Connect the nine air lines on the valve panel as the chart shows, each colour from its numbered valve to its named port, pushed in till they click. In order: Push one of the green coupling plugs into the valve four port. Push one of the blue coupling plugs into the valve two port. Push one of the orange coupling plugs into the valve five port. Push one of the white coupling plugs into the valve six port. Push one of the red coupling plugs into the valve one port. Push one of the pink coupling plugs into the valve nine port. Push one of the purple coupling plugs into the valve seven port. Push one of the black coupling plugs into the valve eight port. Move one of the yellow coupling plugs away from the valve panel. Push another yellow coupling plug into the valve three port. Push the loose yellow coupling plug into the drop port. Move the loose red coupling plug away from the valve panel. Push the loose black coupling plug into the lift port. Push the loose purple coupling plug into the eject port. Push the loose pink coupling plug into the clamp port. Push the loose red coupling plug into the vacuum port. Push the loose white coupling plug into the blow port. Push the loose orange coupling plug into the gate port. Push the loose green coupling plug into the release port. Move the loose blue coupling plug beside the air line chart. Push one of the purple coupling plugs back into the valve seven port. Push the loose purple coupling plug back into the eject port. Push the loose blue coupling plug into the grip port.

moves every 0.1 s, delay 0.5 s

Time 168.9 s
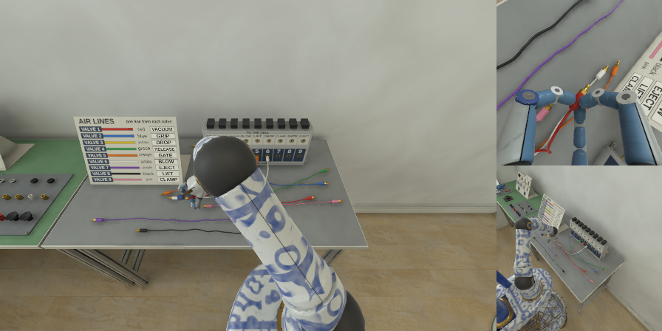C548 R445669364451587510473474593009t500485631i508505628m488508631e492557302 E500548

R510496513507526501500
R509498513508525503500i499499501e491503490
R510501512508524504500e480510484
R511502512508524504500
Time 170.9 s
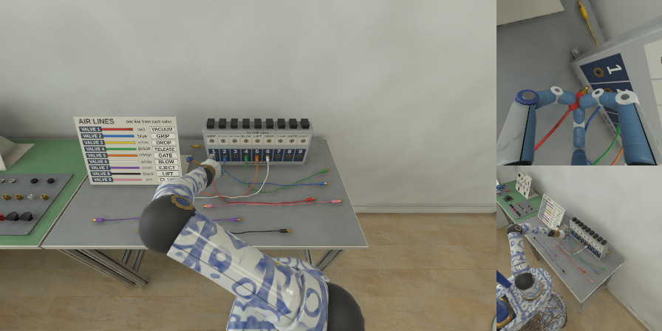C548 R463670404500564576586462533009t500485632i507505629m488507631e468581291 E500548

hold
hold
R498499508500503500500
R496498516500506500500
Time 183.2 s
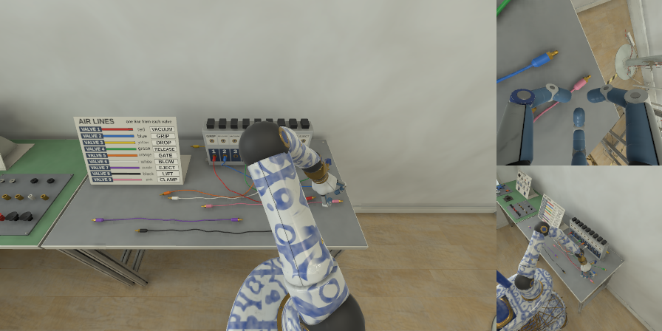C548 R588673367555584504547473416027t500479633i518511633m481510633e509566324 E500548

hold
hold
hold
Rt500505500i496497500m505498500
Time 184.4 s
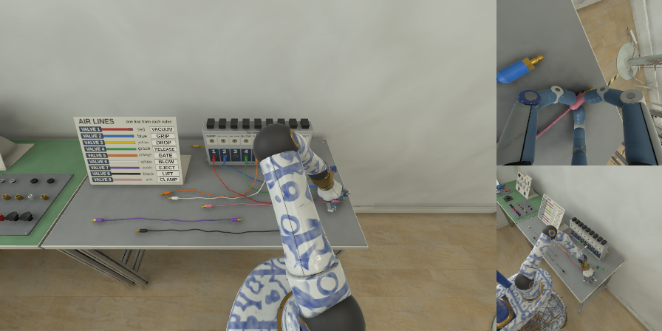C548 R595683367554584503547473416016t500485633i514508633m486508633e516573331 E500548

Rt500503498i498499499m504497497
Rt500504498i498498499m504496497
hold
Rm504495497
Ri499499500
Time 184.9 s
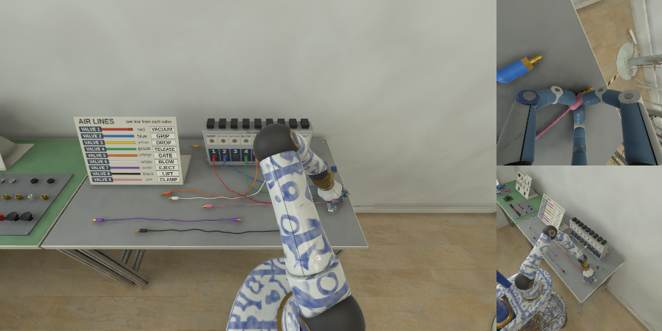C548 R595684367554584503547473416013t500485632i512507631m487508632e516573331 E500548

hold
hold
R493488500t500506496i497498499m507493494
R486476500500498500500
R480468503500491501500t500507496i496498499m508492494e493471476
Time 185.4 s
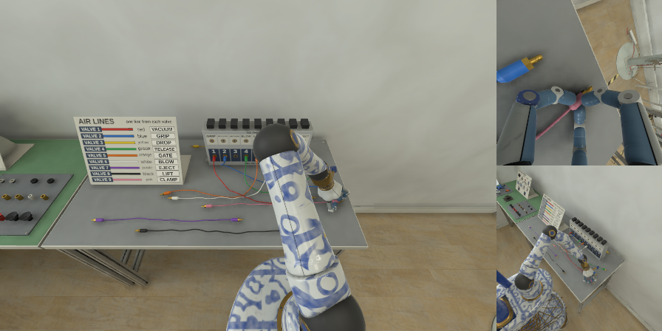C548 R595684367554584503547473416012t500486632i511506630m488508632e516573331 E500548

R477469507501483502500t500508495i496498499m509492493e501464471
R479475509501477503500t500509494i495497498m510491491
R482483510501474503500m511490490
R485488511502473502500
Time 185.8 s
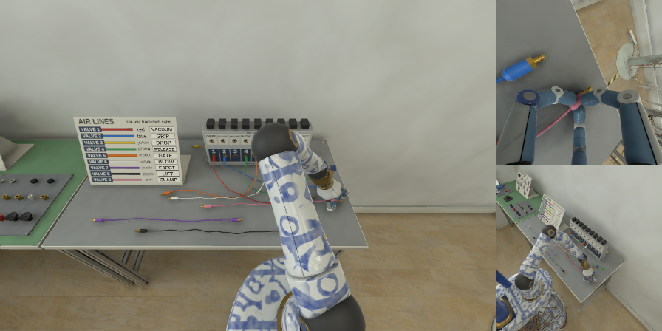C548 R593680367554584503547473416010t500486632i510505630m488508632e514572330 E500548

R486489511504474502500t500510493
R486490510504474501500
R487491510505474500500
R487493511506474499500
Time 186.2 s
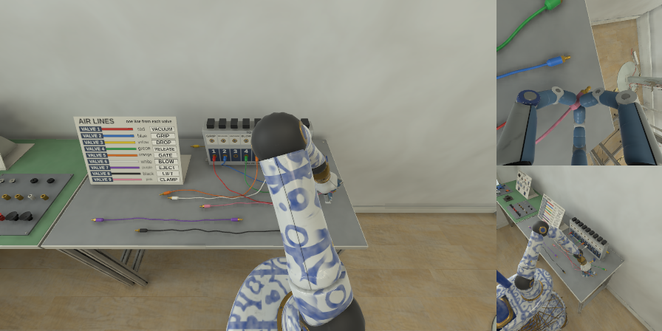C548 R585669371549586518568476431009t500486632i509505629m488508632e514558320 E500548

R486495511507474499500i497498499m511489489
R486498510508475498500
R486499510509475497500
R485501510509475495500e507504507
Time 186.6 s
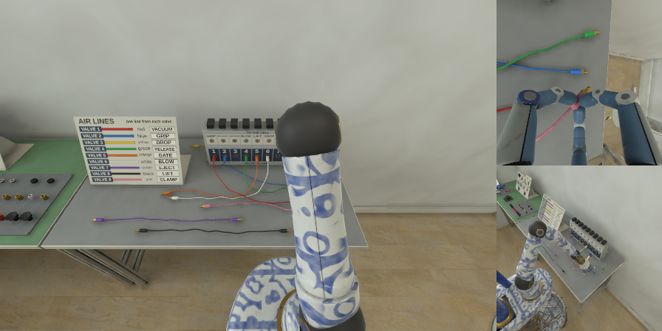C548 R578665376537585538589479460009t500486632i508504629m488507632e523549312 E500548

R485502511509476494500t500510492i498498500m511488489
R485505516510476493500
R487508521510478493500
R491513532507484495500
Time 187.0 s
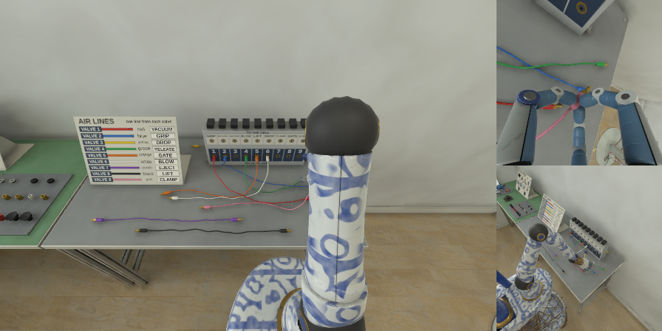C548 R572663381522579558597477493009t500486632i508504629m488507632e533545308 E500548

R494517541504490497500i499498500
R498514539502495499500e500523524
R500507530i500499501m511488488
R501502517
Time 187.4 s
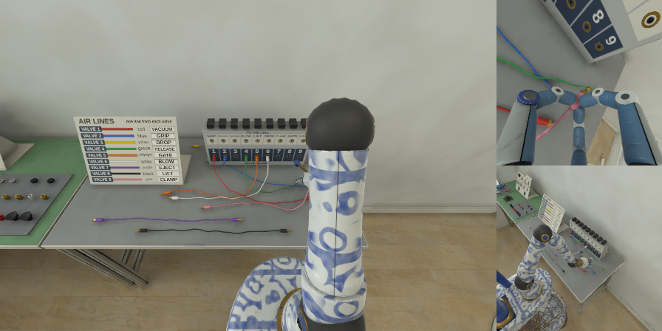C548 R565664387507569572592467523009t500486632i508504629m487507632e535548313 E500548

hold
Rt500509493i502500503m510489490
Rt500507494i503501503m508491492
hold
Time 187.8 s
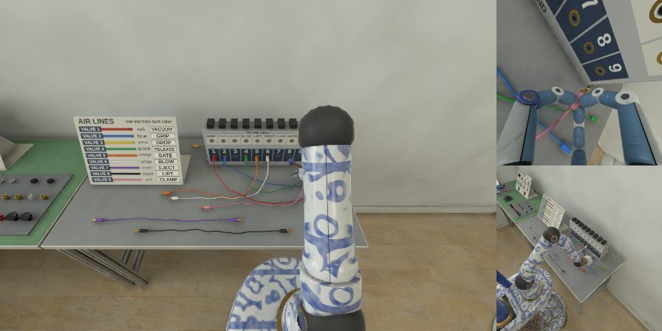C548 R563669402499565576586462533009t500486632i508504629m487507632e535557323 E500548

Rt500508493
hold
hold
hold
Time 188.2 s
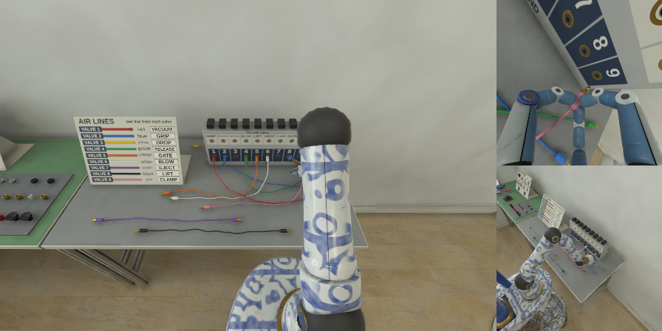C548 R563669405500564576586462533009t500486632i509504630m487507632e536559326 E500548

R499500507
R498500513
R498500515
R499500514
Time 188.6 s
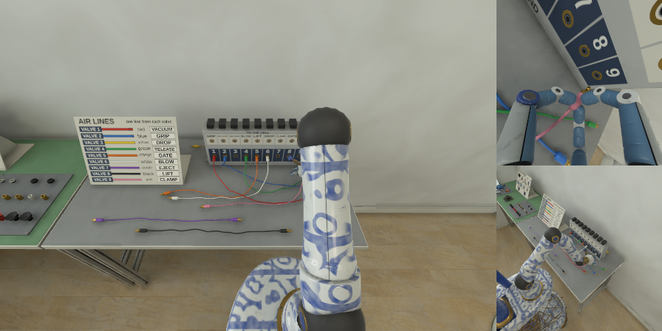C548 R563669405500564576586462533011t500486632i511505632m487507632e536559326 E500548

R500500512501500500500
R500500510
R500497508502500500500
R500495506502500500500
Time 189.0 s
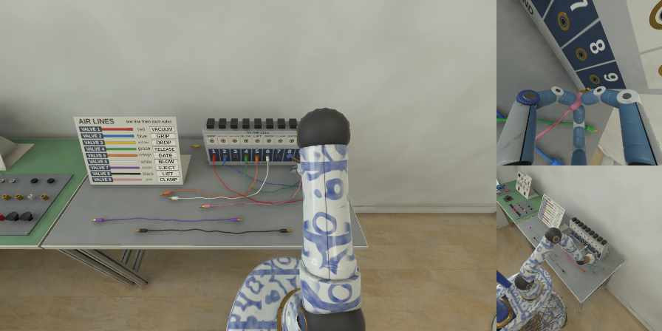C548 R563670409500564576586462533011t500486632i511505632m487507632e536560326 E500548

R500495506t500509494i499499500
R500497507i491496493m510491492
Ri490496491m511490491
Rt500510494i493497494
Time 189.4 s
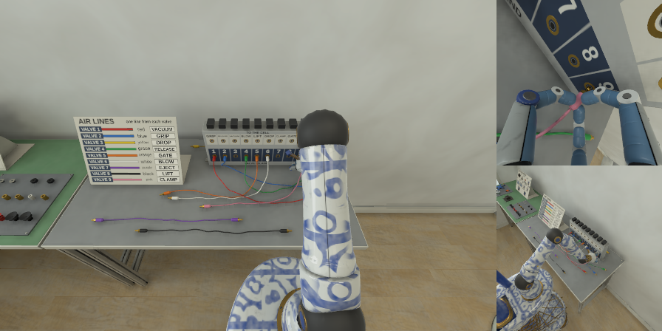C548 R563670413500564577586461532011t500486632i511505632m487507632e536562328 E500548

Ri496497497
Ri497498499
R499500503502500500500t499512491i496497498m512490489
R499501503506500500500i496496497m513489488
